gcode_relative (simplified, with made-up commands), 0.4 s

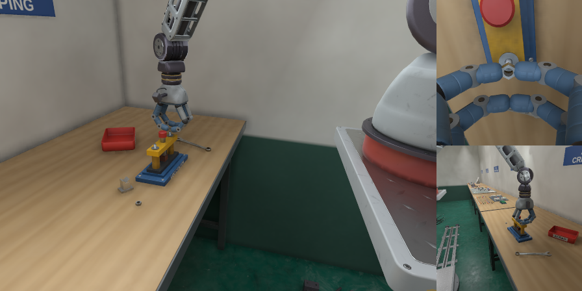R 697 -370 104, 0 0 -100, 99 -13 0, 8, tips 18 -12 130, 18 12 130, -18 7 127, -18 -7 127. Base. Camera 369 401 416, 21 -89 -40, -97 -24 4

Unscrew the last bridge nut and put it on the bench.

G91 G1 X-28.9 Y1.8 Z9.8 A0.0 B0.0 C0.0 S0.0
M100 (thumb) 0.9 0.9 0.4
M100 (index) 0.0 -1.0 0.4
M100 (middle) 0.0 -1.1 0.2
M100 (ring) 0.0 1.0 -0.2
